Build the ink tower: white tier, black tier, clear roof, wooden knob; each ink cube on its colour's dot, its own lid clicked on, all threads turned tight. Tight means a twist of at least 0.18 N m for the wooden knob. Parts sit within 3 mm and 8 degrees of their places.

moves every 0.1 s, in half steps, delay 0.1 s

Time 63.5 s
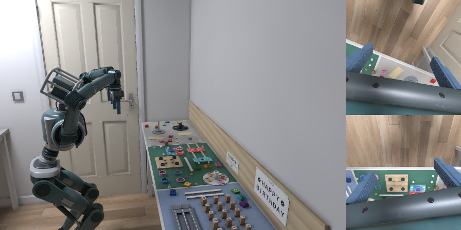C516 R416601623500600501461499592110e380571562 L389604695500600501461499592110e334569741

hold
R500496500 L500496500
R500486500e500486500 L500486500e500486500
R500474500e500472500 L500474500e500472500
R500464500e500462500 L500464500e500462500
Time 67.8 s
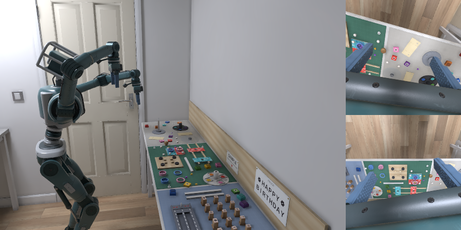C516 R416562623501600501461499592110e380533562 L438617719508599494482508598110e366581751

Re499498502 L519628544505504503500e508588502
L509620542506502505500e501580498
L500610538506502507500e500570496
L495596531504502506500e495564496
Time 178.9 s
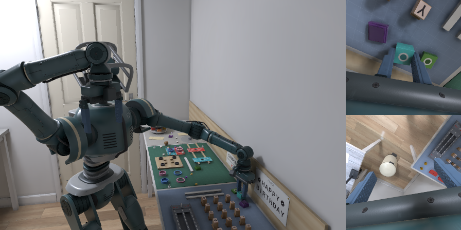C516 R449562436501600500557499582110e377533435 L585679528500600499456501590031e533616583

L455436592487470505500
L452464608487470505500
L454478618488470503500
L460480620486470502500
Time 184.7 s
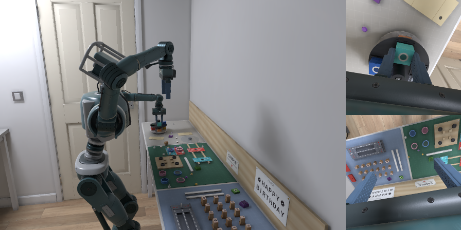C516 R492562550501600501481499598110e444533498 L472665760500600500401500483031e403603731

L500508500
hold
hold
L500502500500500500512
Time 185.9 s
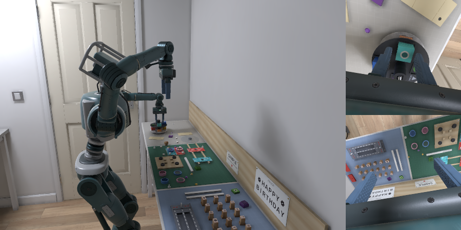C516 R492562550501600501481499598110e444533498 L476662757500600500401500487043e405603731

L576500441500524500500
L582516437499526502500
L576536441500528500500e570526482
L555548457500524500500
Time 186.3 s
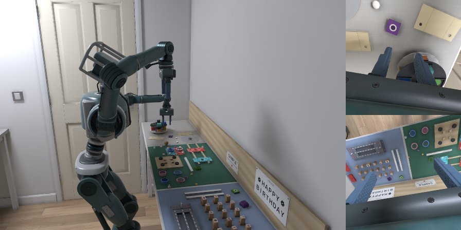C516 R492562550501600501481499598110e444533498 L490664746500600500400500504043e415608729

L528548478500516500500
L510538492500510500500
L501518498
hold
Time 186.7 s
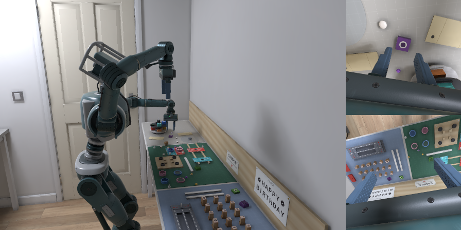C516 R492562550501600501481499598110e444533498 L496673741500600500401500516043e423612726

hold
L500500500
L500512500
L500530500
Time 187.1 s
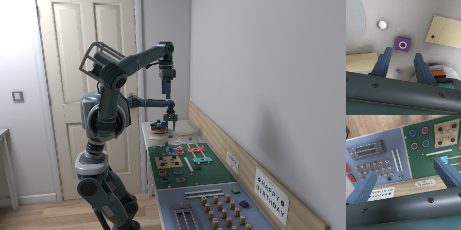C516 R492562550501600501481499598110e444533498 L496673741500600500401500515043e422612726

L500544500
L502552501498502499500
L500548500
L500534500
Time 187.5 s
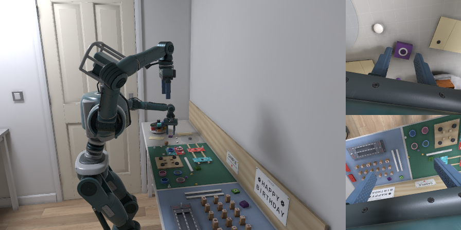C516 R492562550501600501481499598110e444533498 L496683742500600499401500516043e424615725

L500520500
L500508500
hold
hold
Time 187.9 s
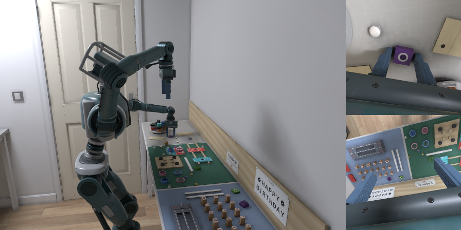C516 R492562550501600501481499598110e444533498 L496687741500600499401500516043e424617724

L500500500500500500460
L500500500500500500460
L500500500500500500460
L500500500500500500466
hold
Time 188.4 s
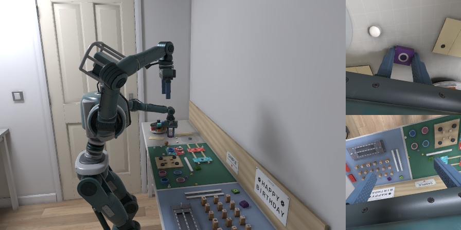C516 R492562550501600501481499598110e444533498 L496687741500600499401500516032e424617724

hold
L500496500
L501476498
L503452493501502498500
L514438469500504500500
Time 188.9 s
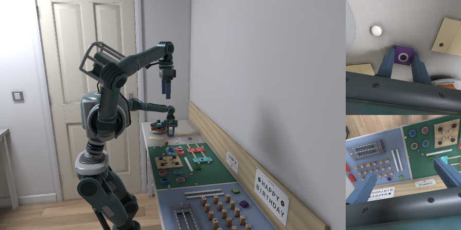C516 R492562550501600501481499598110e444533498 L497682741501600500401501517031e423616725

L525436441500506500500
L537454416500506500500e525492494
L542476400500506500500e537500486
L543492394499508502500e545508479
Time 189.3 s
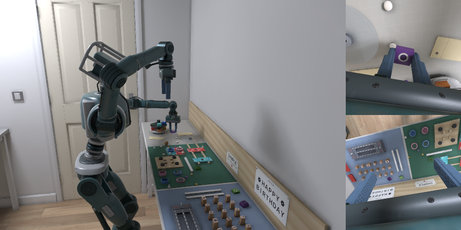C516 R492562550501600501481499598110e444533498 L504671724501600500402500521031e428614724

L543496394500508500500
L543496394500506500500
L544496395498506499500
L543496399498508499500
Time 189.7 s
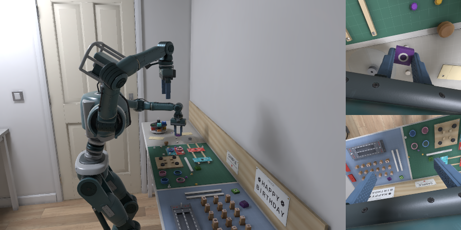C516 R492562550501600501481499598110e444533498 L512670704500600500403500526031e436616719

L538498403498508499500
L531498424
L522498448500502500500
L512498475
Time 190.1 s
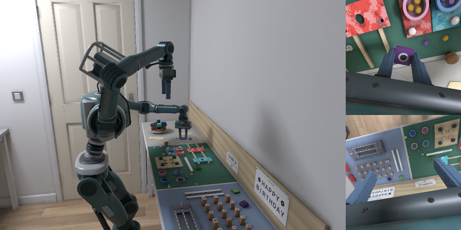C516 R492562550501600501481499598110e444533498 L520670686500600500405500530031e447619711

L503500493
hold
hold
B501499498
B503495491
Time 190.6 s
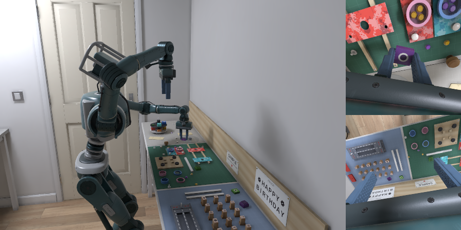C516 R492562550501600501481499598110e444533498 L521670683501600500405501530031e449619709

B505490481
B507485471
B510480462
B512476453
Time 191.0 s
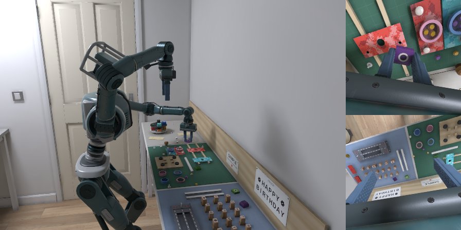C516 R492562537501600501489500599110e440533489 L532670668501600500408501538031e463619699

B514472446
B515469440
B516466435
B517464431
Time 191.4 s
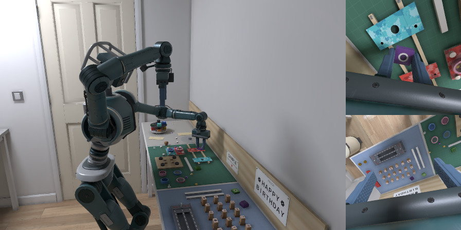C516 R489562509501600501507499600110e428533471 L551670630500600500416500554031e488619673

B518462429
B518462427
B517462428
B516463430
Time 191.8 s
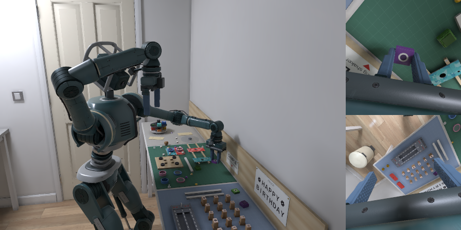C516 R478562476501600501529499596110e411533453 L565670581500600500430500571031e513619637

B516465433
B516468437
B514471443
B512474450
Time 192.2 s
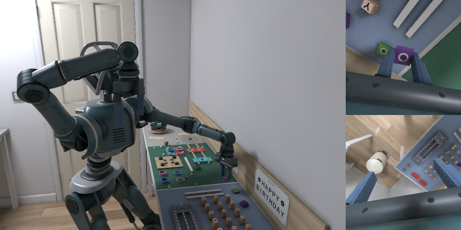C516 R462562450501600500547499588110e392533440 L568670536500600500445500583031e528619601

B511478458
B509483467
B506488476
B504493486
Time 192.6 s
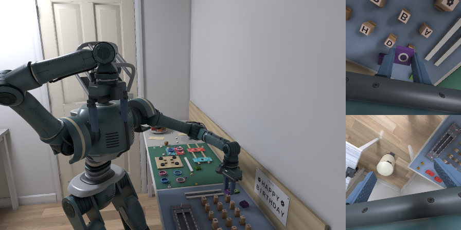C516 R451562437501600500556499583110e380533434 L566670511500600500454500589031e533619580

hold
hold
hold
hold
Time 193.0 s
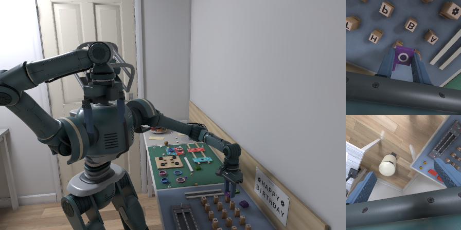C516 R451562436501600500557499582110e380533434 L566670510500600499455501589031e533619578

hold
hold
hold
L524502505
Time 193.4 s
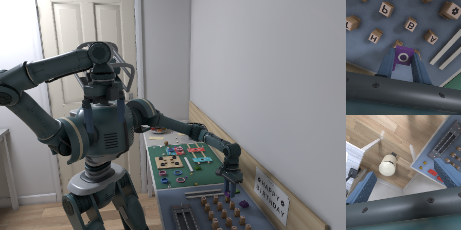C516 R451562436501600500557499582110e380533434 L566670510500600500455501589031e533619578

L550506510
L577508516
L588510519
L576514518
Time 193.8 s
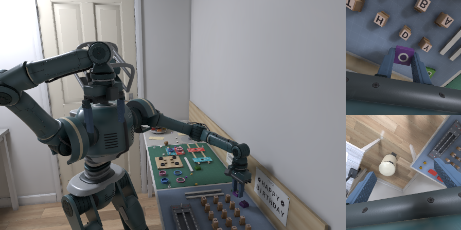C516 R451562436501600500557499582110e380533434 L580671513500600499455500589031e534617573

L552514511
L526510506
L508502502
L502500501
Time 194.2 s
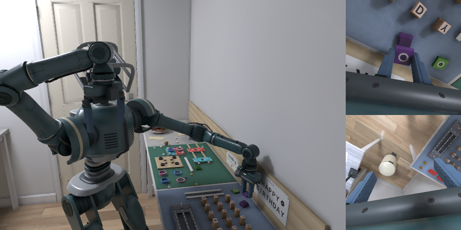C516 R451562436501600500557499582110e380533434 L587673514500600499455501589031e534616568

L500500500502500501500
hold
hold
hold
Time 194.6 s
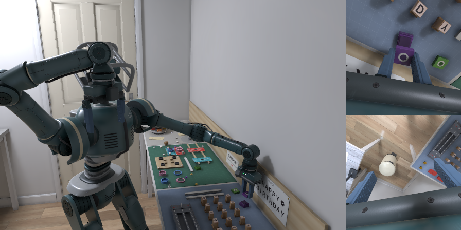C516 R451562436501600500557499582110e380533434 L587673514500600500455500589031e534616568

hold
hold
L499500502
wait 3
L493514497500502500500
L486526491
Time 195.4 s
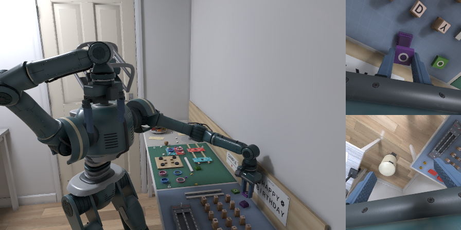C516 R451562436501600500557499582110e380533434 L587674514500600500455500589031e534617568

L486530491500502500500
L492528494500504500500
L495524497
L498516499
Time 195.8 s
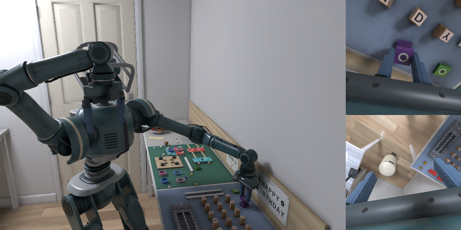C516 R451562436501600500557499582110e380533434 L585680513500600500457500590031e533620567

L500516500
L500518500
L500512500
hold
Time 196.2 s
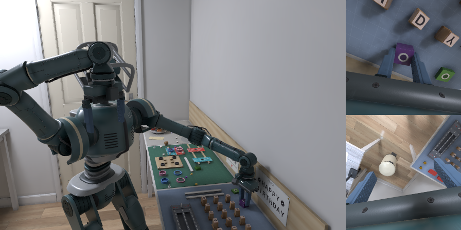C516 R450562436501600500557499582110e380533434 L585683513500600500457500590031e533620567

L499510502
L499510502500500500500
hold
hold
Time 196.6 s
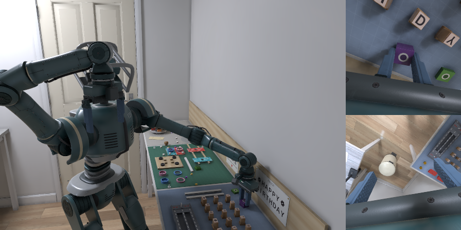C516 R450562436501600500557499582110e380533434 L585683513500600500457500590031e533621567

L499518502
L499526502
L499530502
L499534502
hold
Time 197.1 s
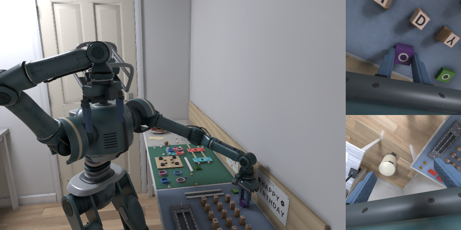C516 R450562436501600500557499582110e379533434 L585683513501600500457501590031e532621566

L499526502
L499492502499498502500
L498452508497494501500e510482531
L494414532495488502500e514468564
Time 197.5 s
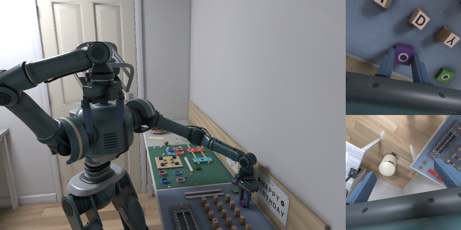C516 R450562436501600500557499582110e379533434 L585683513500600500456500590031e533621567

L482406562493486501500
L477428588492484503500
L474452607492482503500
L472464617492480503500
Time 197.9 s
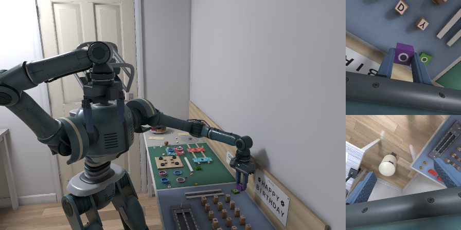C516 R451562436501600500557499582110e380533434 L581664528500600494446505584031e533615593

L469466618492482503500
L469468618492482503500
L471470619492482503500
L471470619491482500500
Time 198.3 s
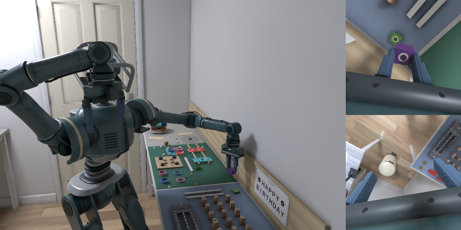C516 R451562436501600500557499582110e380533434 L575658550500599488436509576031e526611613

L472468617491482500500
L473468615493482501500
L473470615493484501500
L473470615491484500500e417412556
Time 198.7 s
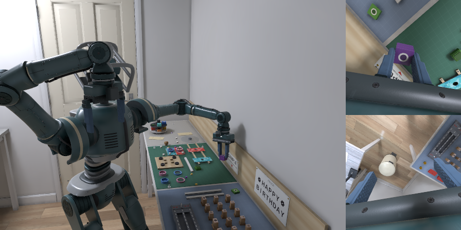C516 R451562436501600500557499582110e380533434 L568651579502598481425514565031e506590638

L475472612492484498500
L480478590496486500500
L487486562497490501500
L495492531
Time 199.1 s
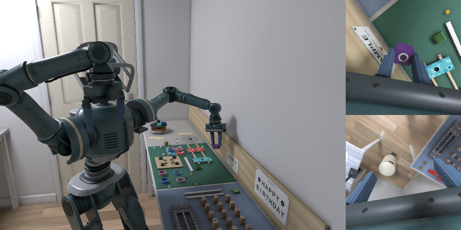C516 R450562436501600500557499582110e380533434 L563646599504597477419517556031e494579643

L498498510
hold
L500500500
hold
B499502503
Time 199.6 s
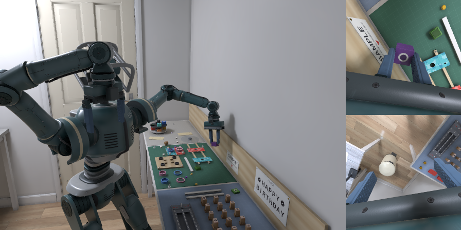C516 R451562436501600500557499582110e380533434 L562645603505597476418517555031e491577644

B497506508
B495510513
B493513518
B491517523
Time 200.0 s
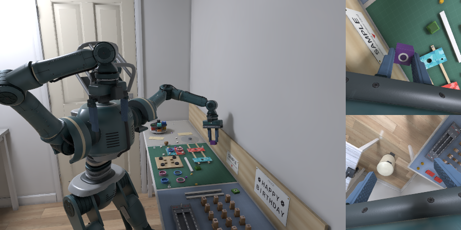C516 R455562441501600500554499584110e384533437 L560645612505597476416517551031e488577651

B489520528
B487523532
B485526537
B483529540
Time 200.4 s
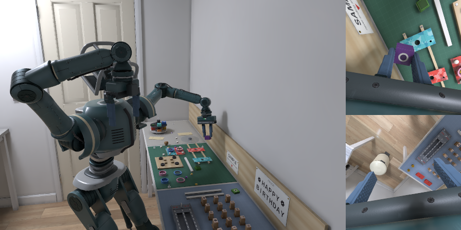C516 R464562457501600500545499589110e394533445 L553645637508597477411517543031e477577669

B482532544
B481533546
B480535549
B480536550
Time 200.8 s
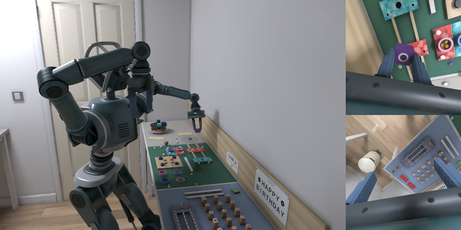C516 R476562481501600500532499595110e408533460 L538645671511597478406517530031e459577692

B479537551
B478537552
B478537553
B479536552
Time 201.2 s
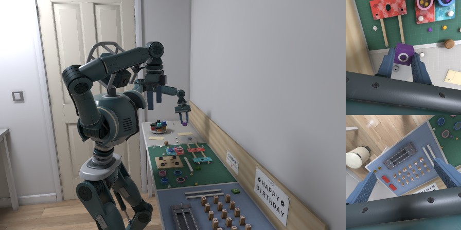C516 R484562509501600500517499599110e421533478 L516645708514597480403517515031e434577716

B479536551
B480535549
B481534547
B482532544
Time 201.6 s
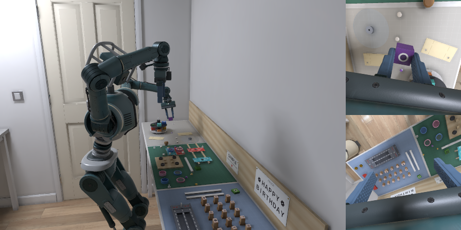C516 R488562534501600500504500600110e428533492 L493645735517597482402518502031e414577730

B483530542
B485527538
B486524534
B488521530
